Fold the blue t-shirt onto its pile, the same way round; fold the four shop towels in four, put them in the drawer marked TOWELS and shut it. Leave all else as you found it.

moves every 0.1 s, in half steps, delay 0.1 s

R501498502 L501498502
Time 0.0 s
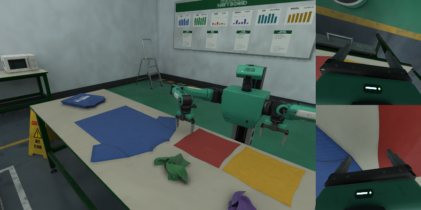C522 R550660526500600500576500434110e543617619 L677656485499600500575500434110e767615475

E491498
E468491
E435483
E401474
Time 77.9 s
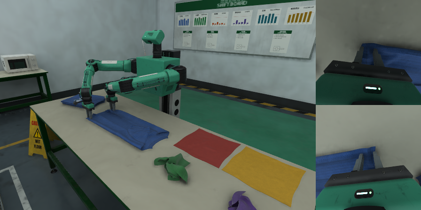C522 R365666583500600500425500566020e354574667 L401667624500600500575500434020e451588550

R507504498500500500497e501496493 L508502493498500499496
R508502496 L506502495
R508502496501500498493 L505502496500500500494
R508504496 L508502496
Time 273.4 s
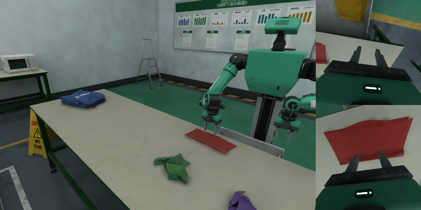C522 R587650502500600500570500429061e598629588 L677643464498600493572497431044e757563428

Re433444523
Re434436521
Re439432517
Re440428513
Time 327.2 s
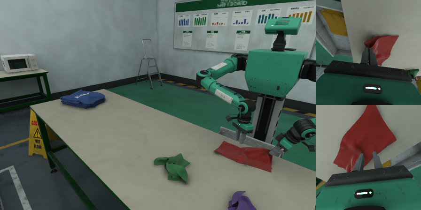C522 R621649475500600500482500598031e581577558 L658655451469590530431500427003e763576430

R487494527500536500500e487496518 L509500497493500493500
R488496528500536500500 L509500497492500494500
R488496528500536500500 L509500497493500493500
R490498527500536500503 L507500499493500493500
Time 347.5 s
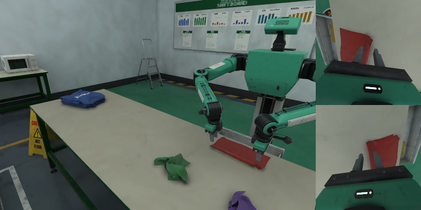C522 R586648479517597517567476570032e578575561 L633648435517597517433525430033e711569437

hold
L501498501
hold
hold
R508498500500508503500 L504496499499496501500e497494500
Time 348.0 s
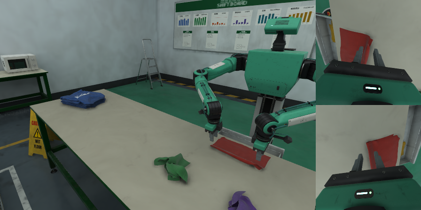C522 R586648479517597517567476570035e578575562 L633648435517597517433524430033e712569437

R518498499498516504503 L507494496499492501503
R527498499496524507500 L511490492496488501500
R533498499496532510500 L514490489493484501500
R537500498496534510500e499498501 L514488486493484501500
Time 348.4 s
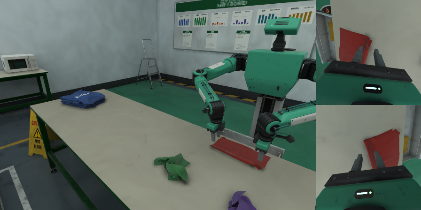C522 R592648478514598512581482555038e577576563 L635647433514598515440521423036e715567435

R537500498496534510504e500496497 L514490486494484503500
R535500497496534510500 L513490488494482503500
R534500498496534510500 L513490488494482503500
R534500498497536508500 L513490488494482503500
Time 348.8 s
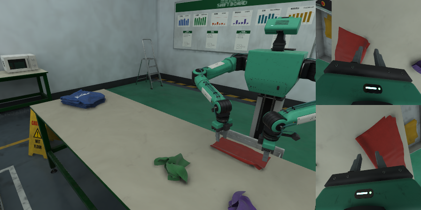C522 R599648477510599506592489536042e576575564 L637645430511599513449517416036e720565433

R533500499496536510504 L513490490493484501503
R533502499496534510500 L512490489493484501500
R531502498496534510500 L512490489494484503500
R530500496497534508500e507496487 L512490489494482503500
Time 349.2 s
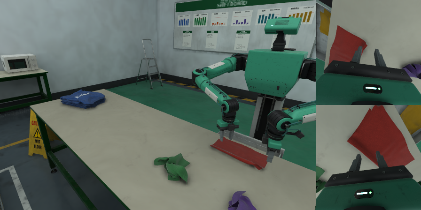C522 R605649477504600502599496511046e577575564 L639644427508599510459512410039e724563432

R531500498497534508505 L512490489493482501500
R531502498498534504500 L510490490494480500500
R533506499499536501500 L510492493496480501500
R534506498500536500500 L510492493496480504500
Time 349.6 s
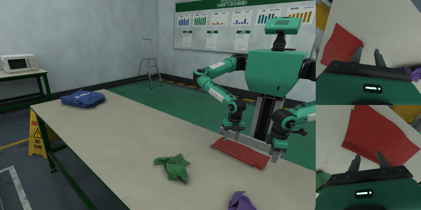C522 R613650476500600500598500482051e579575561 L642642424505600506474508404039e727562431

R535506497500536500504 L509492492494478503500
R533508496500536500500 L509492492496478501500
R531512498500536500500 L510492493496478501503e504490499
R530516499500536500500 L507490493494480503500
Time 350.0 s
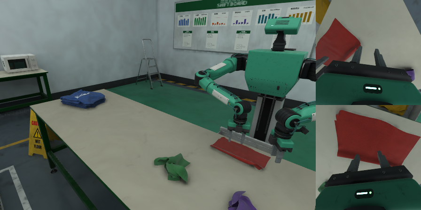C522 R619652475500600500591500459055e581578558 L644641422503600504488504401040e730561430

R527516499500536500504 L507490493494480503500
R523520500500536500500 L510494493496478501500
R520522500500534500500 L509492492497478503500
R514528500499526501500e510518490 L506490492497480503500
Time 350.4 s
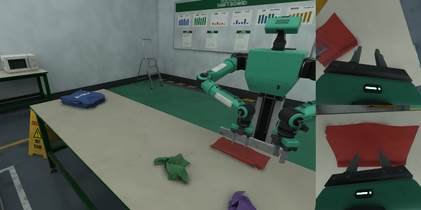C522 R624657474500600501577500437059e584582556 L645640420501600501504501400042e733559429

R510532502499514501500e509516492 L504490493497482500500
R506534503500506500500 L504492496499486499500
R503528503 L503494497500488500500
R501518504
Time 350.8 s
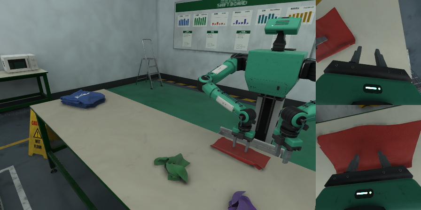C522 R625664474500600501573500431059e586586555 L646638418500600500516500401042e735559429

hold
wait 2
R500500503
R500504503
R500506503
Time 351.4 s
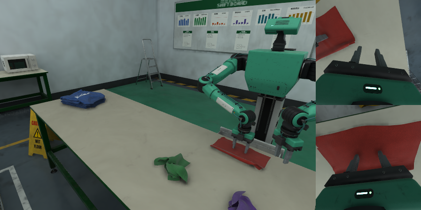C522 R625665474500600500573500432059e586586555 L646639418500600500516500401042e735559429

R501506501
R501506501
R500506503
hold
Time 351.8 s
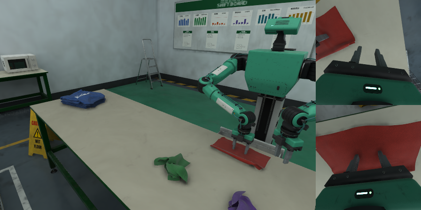C522 R626666474500600500573500432059e586587555 L646638418500600500516500401042e735559429

hold
R500504503500500500493
hold
hold
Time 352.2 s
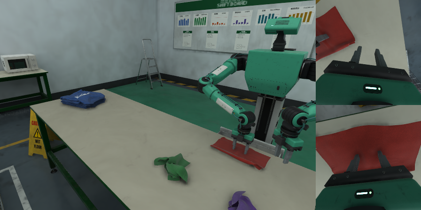C522 R626666474500600500573500432052e586587555 L646639418500600500516500401042e735559429

hold
R498502504500500500494
hold
hold
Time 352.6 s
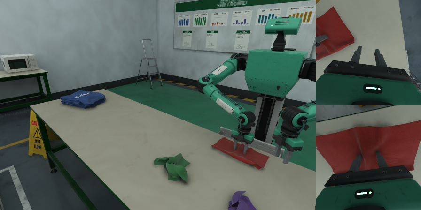C522 R625666474501600500573499432046e586587556 L646639418500600500516500401042e735559429

R500504503501500501494
hold
R500502503500500500500
R500504503500500500494
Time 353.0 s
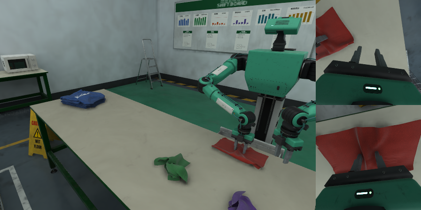C522 R625666474500600500573500432040e586587555 L646638418500600500516500401042e735559429

hold
R500502506500500500494
hold
hold
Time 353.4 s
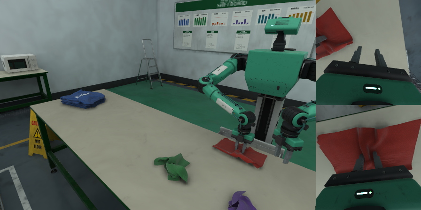C522 R625666474500600500573500432029e586587556 L646639418500600500516500401042e735559429

R500504503
hold
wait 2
R500502503500500500494
hold
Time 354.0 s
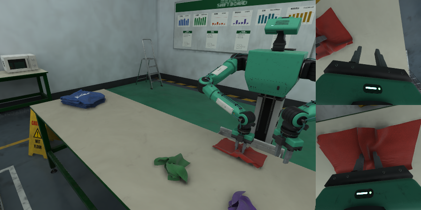C522 R626666474501600500573500432023e586587555 L646639418500600500516500401042e735559429

hold
hold
R498504504500500500494
hold
hold
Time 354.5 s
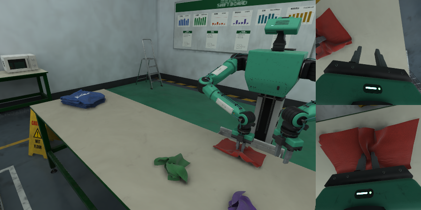C522 R625666474501600500573500432017e586587556 L646638418500600500516500401042e735559429

hold
R500502503500500500493
hold
R500504503500500500494
R500504503500500500494
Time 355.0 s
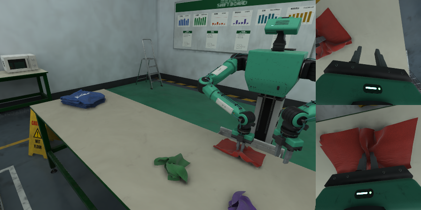C522 R625666474501600500573499432010e586587556 L646639418500600500516500401042e735559429

hold
hold
R498502504501500501495
hold
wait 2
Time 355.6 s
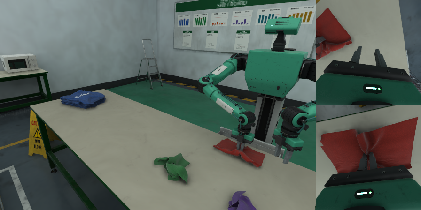C522 R625666474500600501573500432008e586587555 L646639418500600500516500401042e735559429

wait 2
R500498503
R500492503
R500484503
R500476503
R500474503
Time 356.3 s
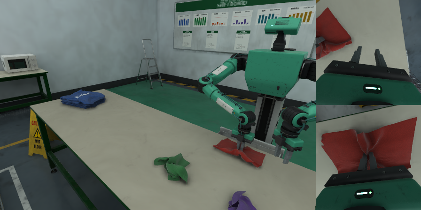C522 R625664474500600501573500432008e586586555 L646639418500600500516500401042e735559429

R500476503
R500482503
R500488503499500499514
Re499492499
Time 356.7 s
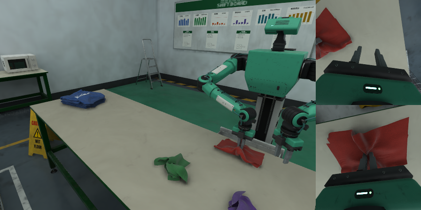C522 R625660474500600500573500432008e585584556 L646638418500600500516500401042e735559429

hold
hold
R501498501499500501520
R500502503
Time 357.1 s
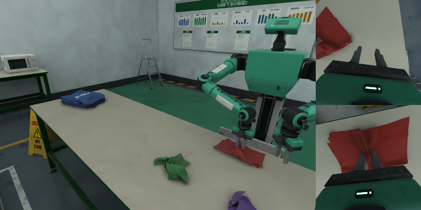C522 R625660474501600500573500432033e585583556 L646639418500600500516500401042e735559429

R499506501500500500504
R499514501
R499518501
R500522503
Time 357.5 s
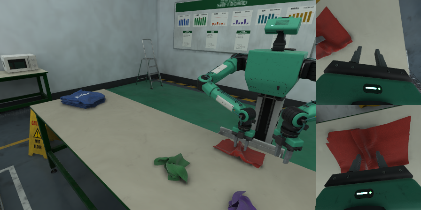C522 R625662474500600500573500432046e585585555 L646639418500600500516500401042e735559429

R501520501
R501516501
R500510503
R500504503
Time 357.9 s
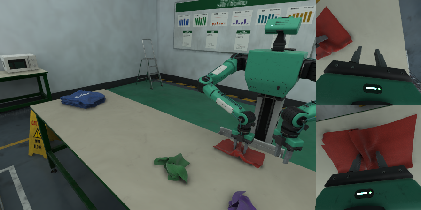C522 R625666474500600500573500432046e586587555 L646639418500600500516500401042e735559429

hold
hold
R500502503500500500494
hold
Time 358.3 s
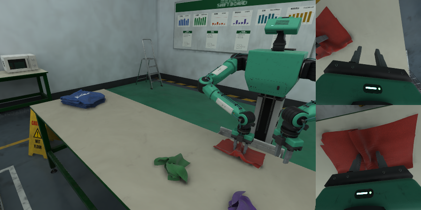C522 R625666474501600500573500432040e586587555 L646639418500600500516500401042e735559429

hold
hold
R500502503500500500496
hold
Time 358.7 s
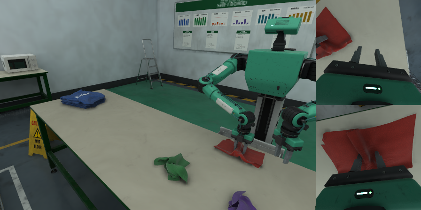C522 R625666474501600500573499432036e586587555 L646639418500600500516500401042e735559429

hold
hold
R500502503501500501495
hold
hold
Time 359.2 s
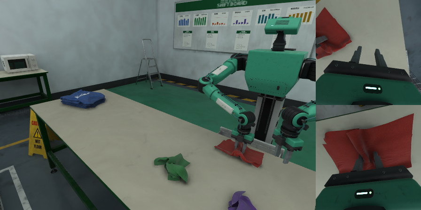C522 R625666473500600500573500432031e587587555 L646639418500600500516500401042e735559429

hold
R500502503500500500495
hold
hold
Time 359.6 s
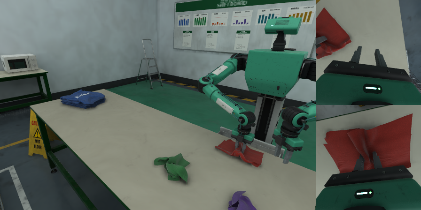C522 R625666473500600500573500432026e587587555 L646638418500600500516500401042e735559429

hold
R500502503499500501496
hold
R501502504500500500500
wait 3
